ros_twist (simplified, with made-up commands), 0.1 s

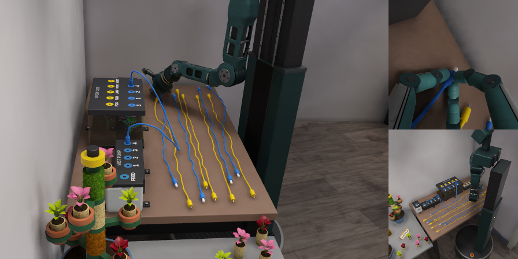R 171 -435 805, -27 -80 -53, -91 3 41, 10, tips 0 -16 152, 8 4 149, -13 7 152. Base. Camera 954 1228 1529, -46 -77 -45, -88 47 8

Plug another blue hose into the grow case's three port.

twist: {linear: {x: 0.042, y: 0.012, z: 0.047}, angular: {x: -0.25, y: -0.49, z: 0.22}}
gripper: {position: 0.000}
thumb: {thumb_x: 0.000, thumb_y: 0.000, thumb_z: 0.000}
index: {index_x: 0.000, index_y: 0.000, index_z: 0.000}
middle: {middle_x: 0.000, middle_y: 0.000, middle_z: 0.000}
cmd_vel: {linear: {x: 0.000, y: 0.000}, angular: {z: 0.00}}
